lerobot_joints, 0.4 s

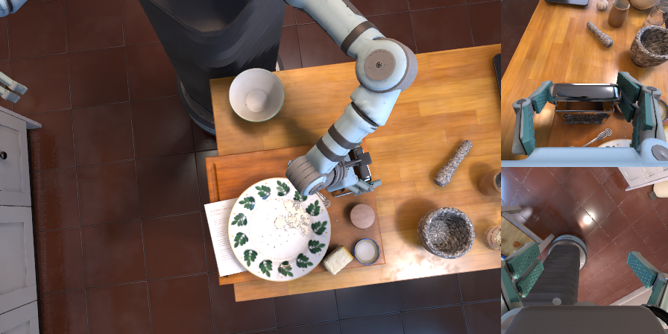R joints 69 0 46 0 -115 0, 552 -212 1127, 0 0 -100, 0 -100 0, 120. L joints -31 107 95 -97 98 154, 186 596 1134, -57 41 -71, 59 81 0, 92. Torso joints 489. Camera 441 465 2083, -9 -7 -99, -61 79 0
{"right_j1.pos": 69.5, "right_j2.pos": 0.0, "right_j3.pos": 45.6, "right_j4.pos": -0.1, "right_j5.pos": -115.1, "right_j6.pos": -0.1, "right_grip.pos": 100, "left_j1.pos": -30.8, "left_j2.pos": 107.4, "left_j3.pos": 94.6, "left_j4.pos": -96.7, "left_j5.pos": 97.7, "left_j6.pos": 154.3, "left_grip.pos": 76, "t1.pos": 489.3}

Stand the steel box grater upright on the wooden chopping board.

{"right_j1.pos": 69.5, "right_j2.pos": 0.0, "right_j3.pos": 45.6, "right_j4.pos": -0.1, "right_j5.pos": -115.1, "right_j6.pos": -0.1, "right_grip.pos": 100, "left_j1.pos": -30.8, "left_j2.pos": 107.3, "left_j3.pos": 94.5, "left_j4.pos": -96.8, "left_j5.pos": 97.6, "left_j6.pos": 154.3, "left_grip.pos": 100, "t1.pos": 489.4}
